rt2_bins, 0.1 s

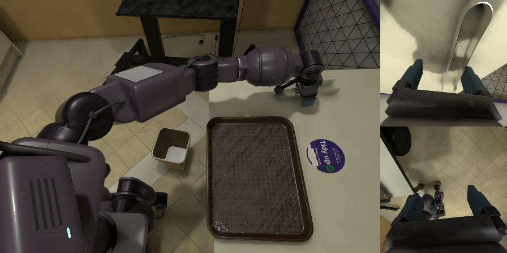R 627 -367 974, 0 1 -100, 0 -100 -1, 94. L 853 507 789, 26 2 -97, -4 100 1, 83. Camera 467 -10 1537, -6 46 -89, 100 1 -7

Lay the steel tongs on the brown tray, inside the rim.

0 128 128 128 128 128 128 0 129 128 124 128 128 128 28
